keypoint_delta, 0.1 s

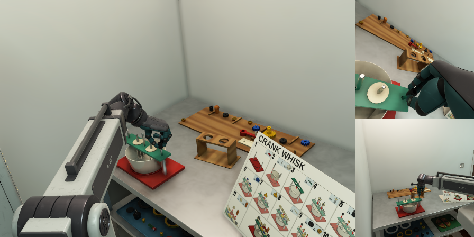R -145 686 1112, 1 100 0, 93 -1 37, 9, tips 15 34 121, 24 57 122, 6 59 122, -8 29 64, -17 31 56. Base. Camera 1701, -5 47 88, 99 11 0

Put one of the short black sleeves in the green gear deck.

R500506500508501504492501497t502510497i499494498m500496498r500500499l501500500 B500500500
